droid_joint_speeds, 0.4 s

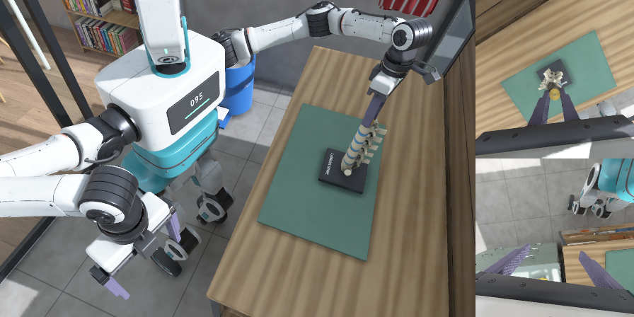R joints -9 118 34 108 -56 102 -148, 347 -371 280, 0 0 -100, 0 100 0, 128. L joints 114 38 -92 66 103 -109 -155, 539 293 268, 0 0 -100, -8 -100 0, 26. Torso joints 354. Base. Camera 600 -444 889, -35 50 -79, 80 60 2

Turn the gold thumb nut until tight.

[0.00, 0.00, 0.00, 0.00, 0.00, 0.00, 0.00, 0.00, 0.00, 0.00, 0.00, 0.00, 0.00, 0.00, 0.23, 0.72, 0.000, 0.000, 0.000, 0.000]
